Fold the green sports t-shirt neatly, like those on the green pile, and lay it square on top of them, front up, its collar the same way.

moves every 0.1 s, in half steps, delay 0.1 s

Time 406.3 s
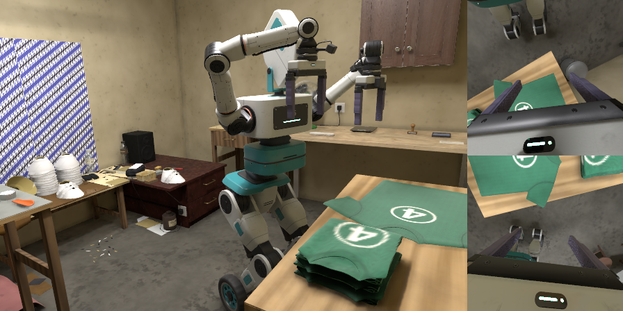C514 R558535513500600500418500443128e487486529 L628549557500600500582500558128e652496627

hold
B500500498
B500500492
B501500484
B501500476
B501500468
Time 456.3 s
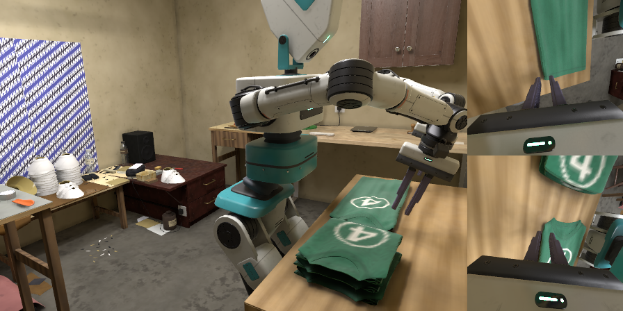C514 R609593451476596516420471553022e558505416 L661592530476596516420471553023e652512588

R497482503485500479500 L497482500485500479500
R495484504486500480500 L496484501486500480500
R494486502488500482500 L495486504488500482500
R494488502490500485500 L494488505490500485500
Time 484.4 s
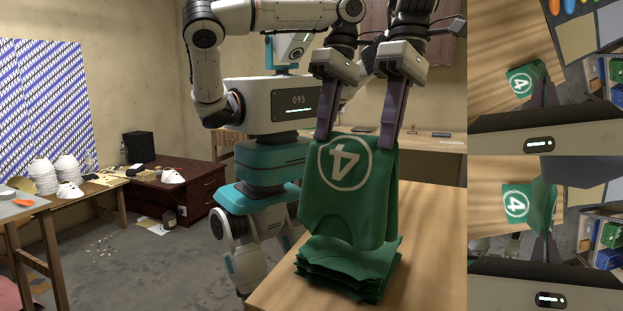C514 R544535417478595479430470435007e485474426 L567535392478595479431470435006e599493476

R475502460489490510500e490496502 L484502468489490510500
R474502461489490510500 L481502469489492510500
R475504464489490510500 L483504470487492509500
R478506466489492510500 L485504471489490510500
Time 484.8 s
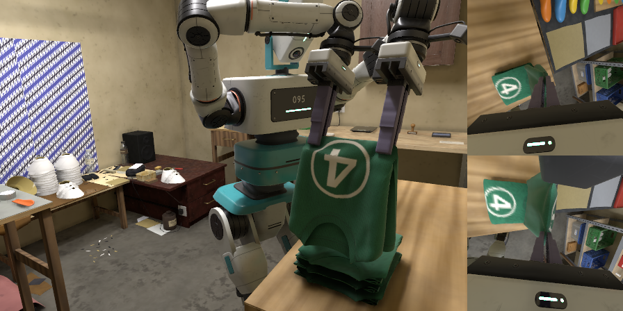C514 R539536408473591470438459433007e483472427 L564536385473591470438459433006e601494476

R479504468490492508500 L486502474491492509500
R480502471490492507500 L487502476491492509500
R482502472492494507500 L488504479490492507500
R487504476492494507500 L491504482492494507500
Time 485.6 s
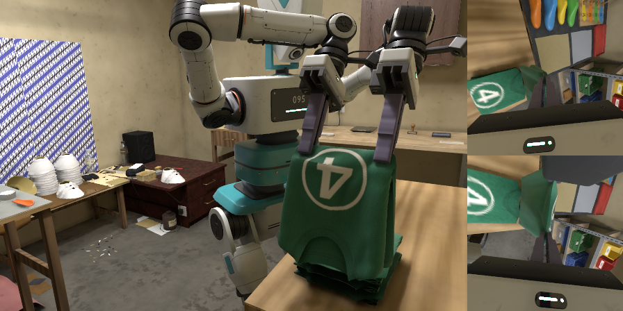C514 R532538397468584457449446433006e479474426 L559537377467584457449446433006e604497475

R499500497499500502500
L500500500499500502500
hold
hold
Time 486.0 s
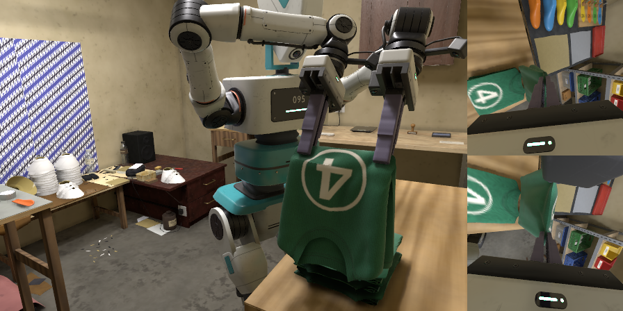C514 R531538397467584457450446433006e479474426 L559538376467584456450445433006e604497475

hold
hold
hold
R499498502
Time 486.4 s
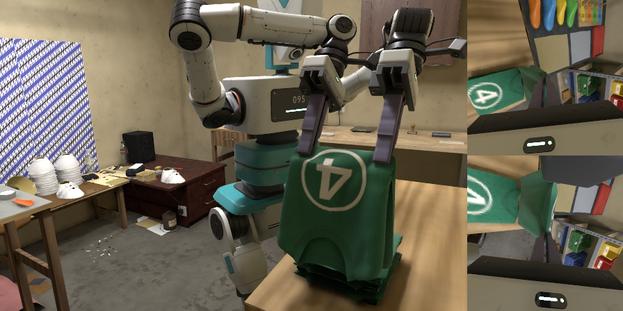C514 R531538397467584457450446433006e479474426 L559538377467584456450445433006e604497476

hold
hold
hold
hold
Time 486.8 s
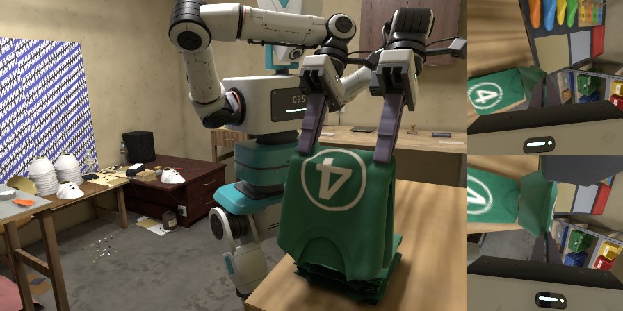C514 R531537397467584457450446433006e479474426 L559538377467584456450445433006e604497476

hold
hold
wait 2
R501510503 L502508501
R503520503 L502518501
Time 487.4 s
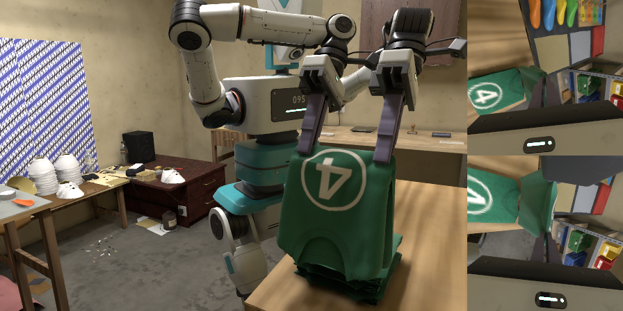C514 R531537397467584457450446433006e479474426 L559538377467584456450445433006e604497475

R503526503497500501500e507502499 L503526503
R505526504e509500500 L504528506497500501500
R507524510e512502499 L507526510497500503500
R508526512499500502500 L508524510
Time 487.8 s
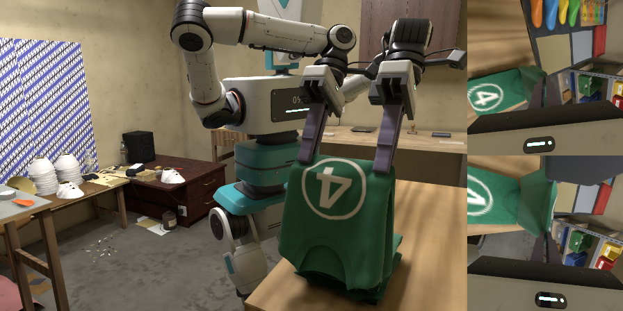C514 R532543398467583456450445434006e480475425 L559543377467584456450445433006e608498476

R509524513498500504500 L509524513498500504500
R512522517497498503500 L512522517497500503500
R516518523497498503500 L519518522497500503500
R520516529497500503500 L520516527497500503500
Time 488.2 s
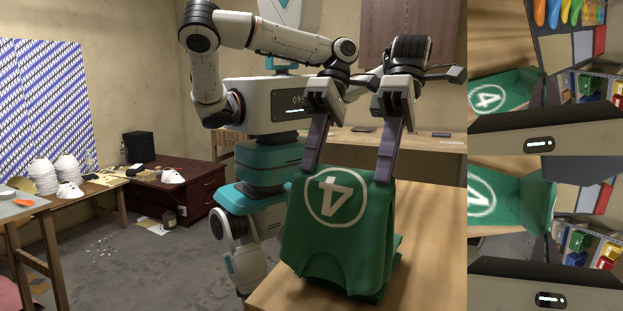C514 R534548401466582454451443434006e484475425 L561548380466582454451443435006e617500479

R522516532497500503500 L521516530497500503500
R524518533497500503500 L522516532497500503500
R523518531497500503500 L524516533497500503500
R523518531497500503500 L522518532497500505500
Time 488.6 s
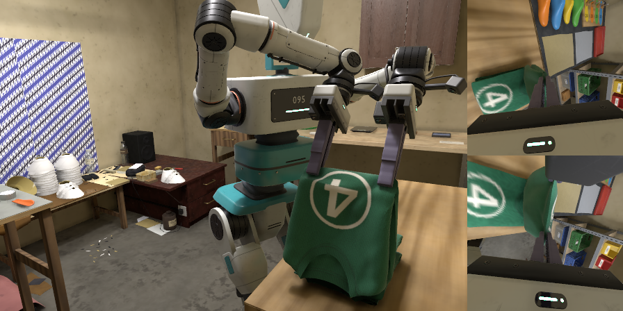C514 R539552407464580452452440436006e493475425 L566552387464580452452440436006e627500484

R521520530497500503500 L521522530497500505500
R520522527497500503500e542500513 L520524527497500503500
R519522526497500503500 L519522526497500503500
R517522525497500503500 L517522525
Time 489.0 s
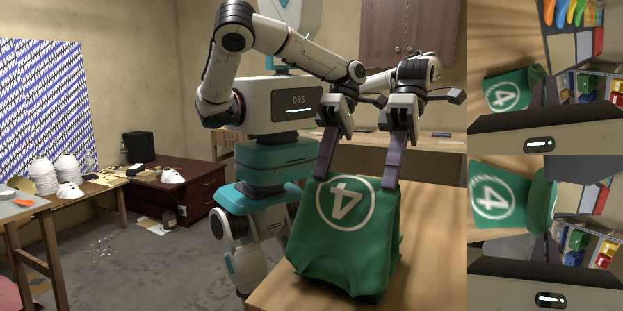C514 R544556414462578450453437438006e502476427 L571556393462578450454437438006e636501491

R518522524 L516522523497500503500
R517522521497500501500 L515522520
R515520520497500503500 L515520520497502501500
R512520517 L513518519498502504500
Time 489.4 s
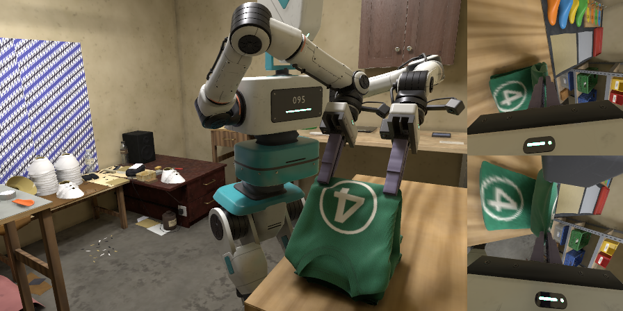C514 R547561419461576448454435439006e510477429 L574561398461576448455435439006e642503496

R510518516497500501500 L512518517498500504500
R509514513 L509516513
R505508509 L506508507
hold
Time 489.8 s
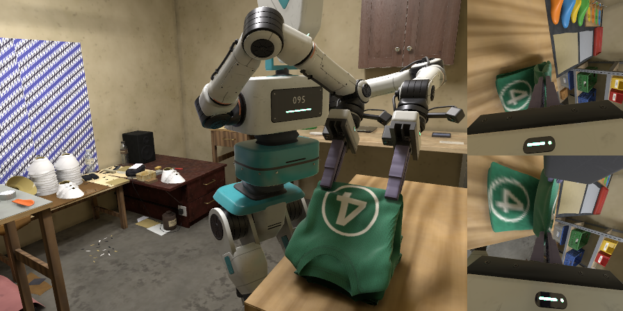C514 R550565423460575447455433441006e516479431 L577565402460575447455433440006e646505499

R500500500
R500500500499500502500
hold
L500500500
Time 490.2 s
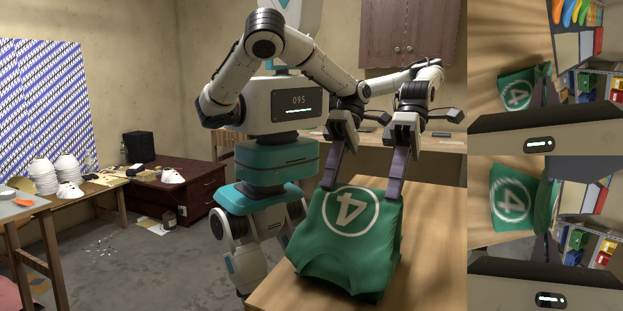C514 R550565423460575447455433441006e517480431 L577565402460575447455434440006e647505499

L500500500497500501500
hold
hold
hold
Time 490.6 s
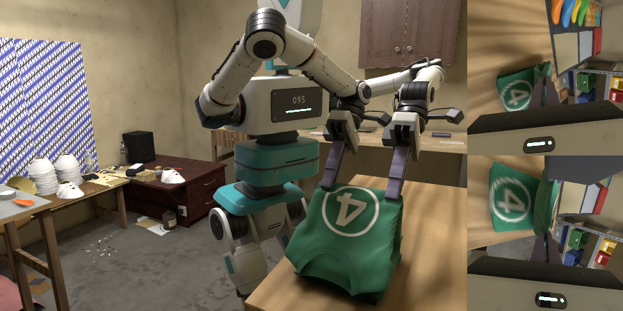C514 R550565423460574447455433441006e517480431 L577565402459574446455433441006e647506500

hold
Re497512488
Re496526476
Re498530477
R503504503 L503504503
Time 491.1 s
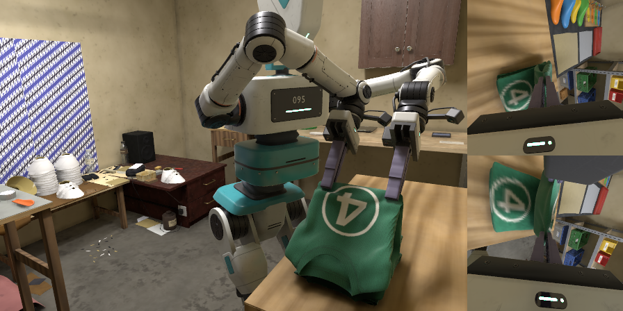C514 R550565423460574447455433441006e517482428 L577565402460574446455433441006e647505500

R507508508e514500509 L507508510
R509510513e522492519 L509512513
R512514517497500501500e526492521 L510514516499500502500
R514518517e530492525 L513518519
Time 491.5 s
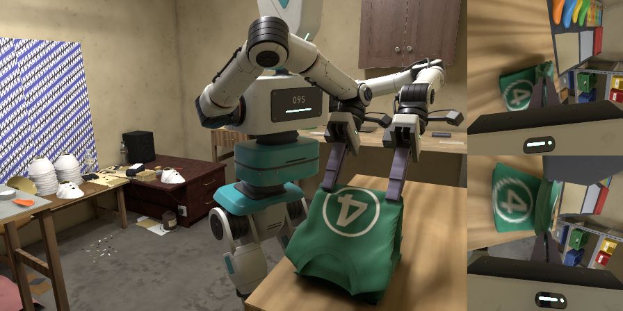C514 R551567425460574447455433441006e519484429 L578567404460574446455433441006e648506501

R515520520499500502500e531498523 L515520520497500501500
R514522522 L515522520497500501500
R516524523497500501500 L515524520
R517526521497500501500 L516526523499500502500
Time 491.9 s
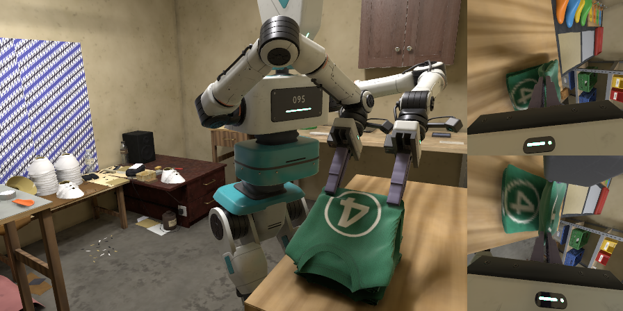C514 R554571429459573446456432441006e525484433 L581571408459573445456432442006e652508505

R517526521497498501500 L516528523497500503500e514508522
R515528520 L517528521
R515528520499500502500 L515528520499500502500
R513528519498500504500 L514528517499500502500
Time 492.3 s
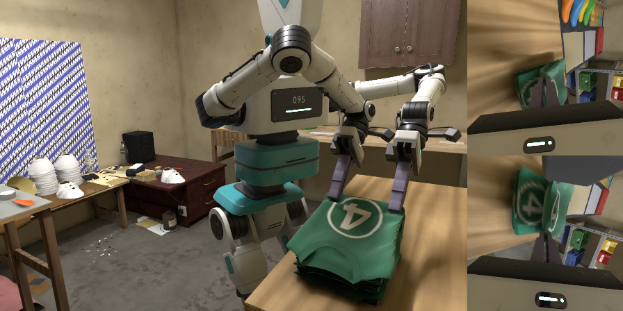C514 R558577433459572444457431443006e532488436 L585577413458572444457430443006e655510510

R513528519e527530508 L513528519498500504500
R512526517497500501500e523530506 L512526517
R511526514 L511526514497500501500
R509524513 L509524513
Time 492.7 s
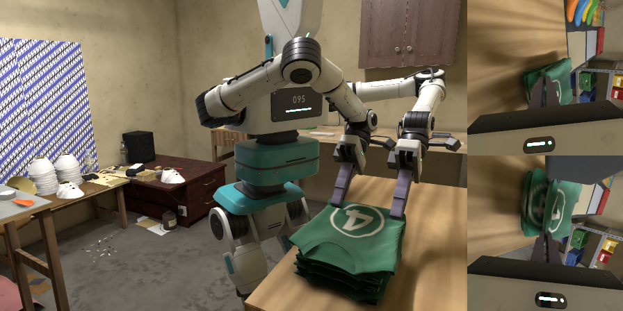C514 R561583437457571443458429444006e539494439 L588583417457571444458429443006e657513514

R508520510e513526501 L508520512
R507516510497498501500e509530495 L506516507499500502500
R504512506e508526497 L505512504
R503506503e503514497 L503506503
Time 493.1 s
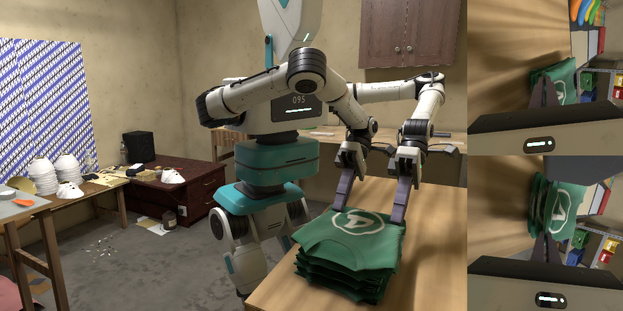C514 R562587440457570443458428444006e542500439 L590587419457570443458428444006e659516516

L501502503
hold
hold
R500500500500500500519 L500500500500500500520
hold
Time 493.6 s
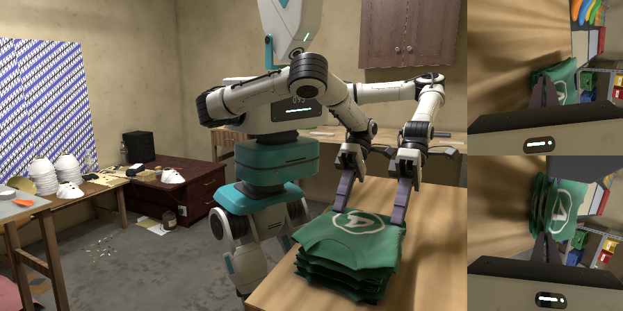C514 R563588440457569442458428444006e542502439 L590588420457570443458428444006e659517517

hold
L500500500
hold
hold
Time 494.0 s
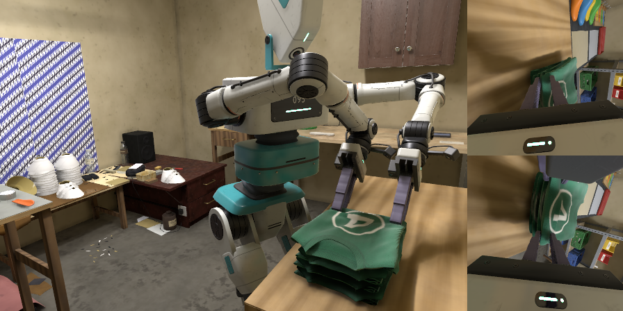C514 R563588440457570442458428444025e542502439 L590588420457570443458428444026e659517517

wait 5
R503498503503500499500 L503498503501500498500
R506494507503500497500 L506494507503500497500
R507492510503502497500 L507490510503500497500
R508490510505500498500 L508488510503500497500
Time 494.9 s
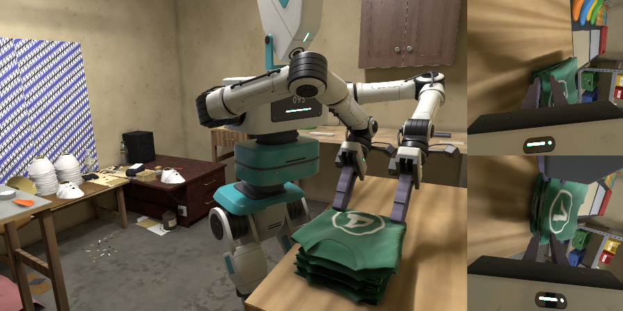C514 R564587441458571443457430443025e542502439 L591587421458571444457430443026e659516517

R510486511506500496500 L509488513506500496500
R509484513504500495500 L509486513506500496500
R509484513504500495500 L509482513507500494500
R511482514507500494500 L509480513507500494500
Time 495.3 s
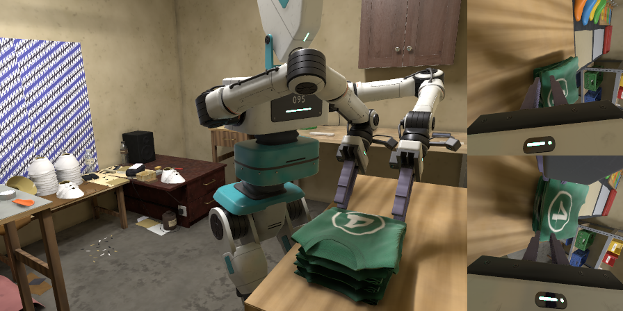C514 R566584444460574446455433441025e541500439 L593585423460574447456433440026e660513519

R510478516512500492500 L511478514510500492500
R510476516516500490500 L512478517514500489500
R510476516517500488500 L510476516517500488500
R512474517517500486500 L510474516517500486500
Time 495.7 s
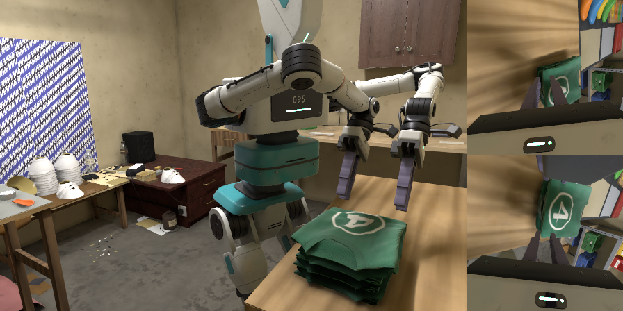C514 R568579447465581454451442435025e537497436 L595580427465581453451442435026e659508520

R512470517517500486500 L512470517517500486500
R511468514517500488500 L513468515519500487500
R511468514517500488500 L510468516519500487500
R510468516517502488500 L508466515517500488500
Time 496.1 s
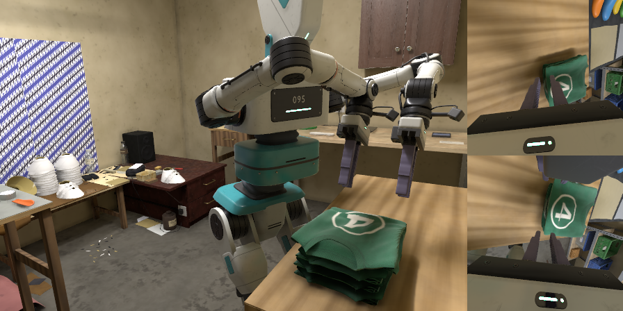C514 R571573451474590465446456428025e531494432 L598573430474590465446456428026e656501517

R510466516517502488500 L509466513515500487500
R509466513516500490500 L509468513516500490500
R508468510513500491500 L510468511514500489500e478468485
R508472510512500492500 L508470510513500491500e479470488
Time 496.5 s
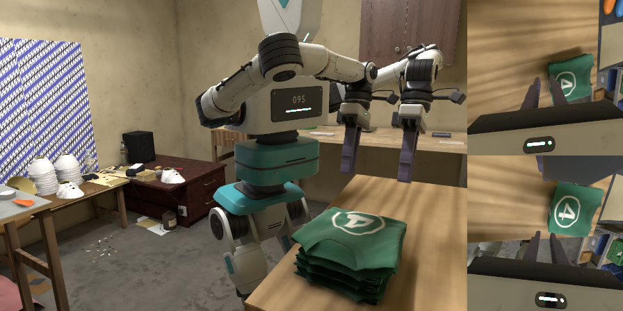C514 R573565454482595476443470424025e524492428 L600566433482595476443470424026e652495514

R507474510510500492500 L507474510510500492500
R506476507510500493500 L506478507510500493500
R503486503 L503486503
hold
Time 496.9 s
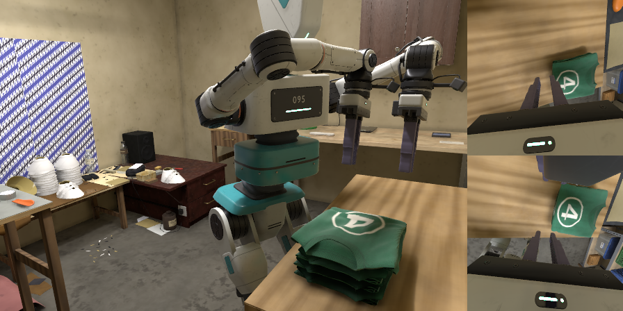C514 R574560456487598483441479422025e520491425 L601560435487598483441479422026e648489511

R500500500500500500500
hold
R500500500501500498540 L500500500501500498540
R502498501501500498540 L503498508501502498540
R503494503503502499540 L508494517501504498540
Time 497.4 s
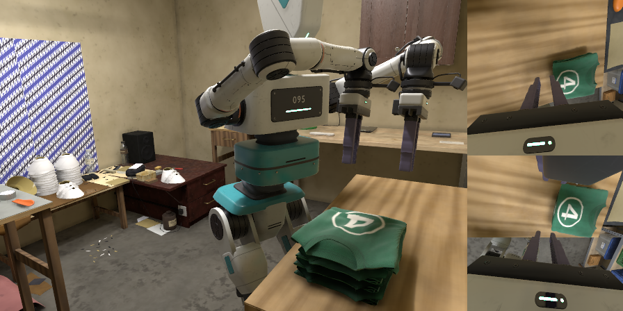C514 R574560456488598484441480422025e520491425 L601560435488598484441479422026e647489511

R505490504503502497540 L512490526503504497540
R505486504503502497540 L516486532506504496540
R505484503504502495540 L517482539506506496540
R509482504507504494540e489490499 L521480545505508494540
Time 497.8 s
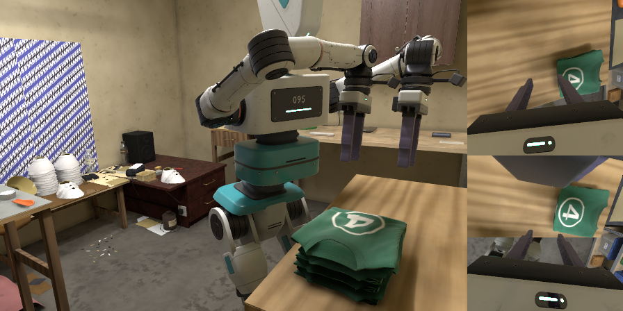C514 R575558456489598486440482422065e519490425 L604558440489598486439482423066e649488514

R510480507507504494540e489490499 L522480548507510494540
R508478506507504494540 L523478550508510493540
R508478506507504494522 L525478551508508493500
R508478506507504494500 L525478551508508493500
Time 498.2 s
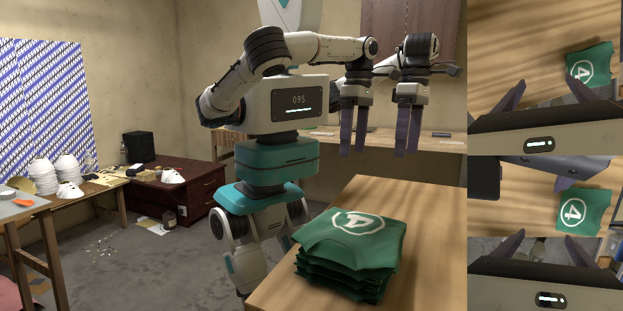C514 R577553458493599491437489423114e517489425 L609553451493599491433489427106e651487521

R510478507507504494500 L524480549509508495500
R509480504507502494500 L523482546507510494500
R507482503507502494500 L521484541507508494500
R506486505506502496500 L516484536506506496500
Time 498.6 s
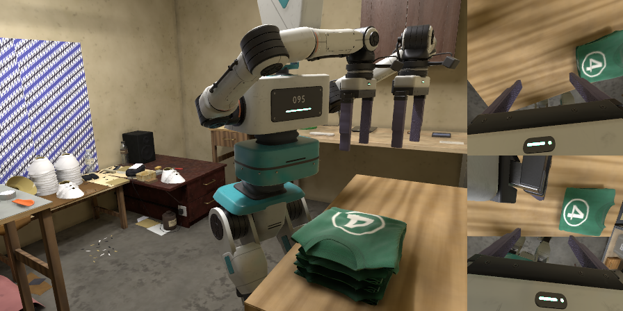C514 R579549459497600497435496424128e516488424 L614549461497600496428495431127e653486529

R505490504503502497500 L512488527506504496500
R504492502 L510492520503504497500
R502494501501502498500
L501498503
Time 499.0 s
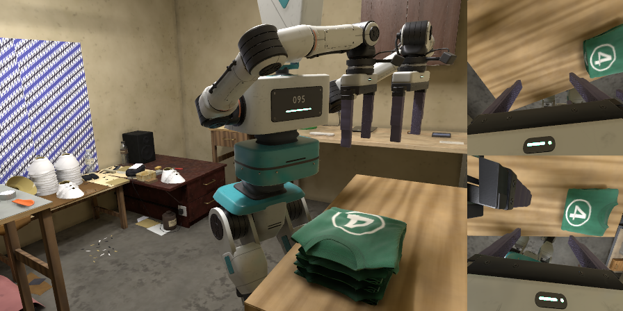C514 R580546460500600500434500425128e515488424 L617546467500600500425500434127e654486533

hold
hold
hold
hold
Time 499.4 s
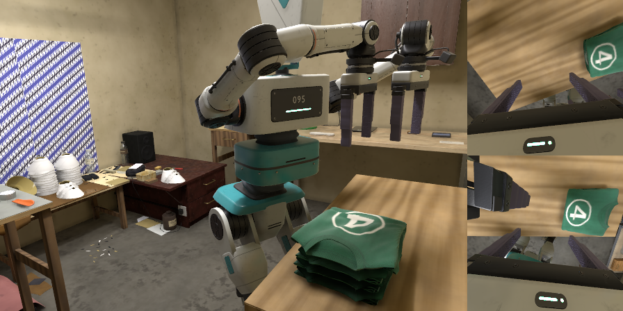C514 R580546460500600500433500425128e515488424 L617546468500600500425500434127e654486533

hold
hold
hold
hold
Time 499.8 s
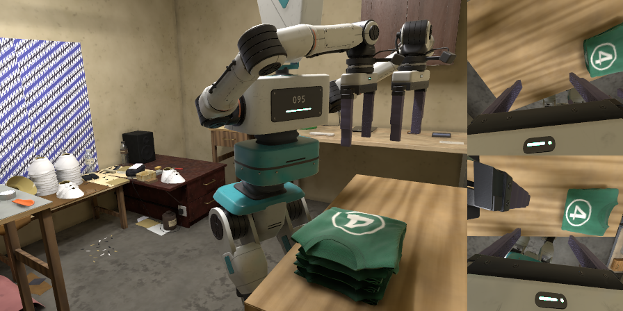C514 R580546460500600500433500425128e515488424 L617546468500600500425500434127e654486533

done
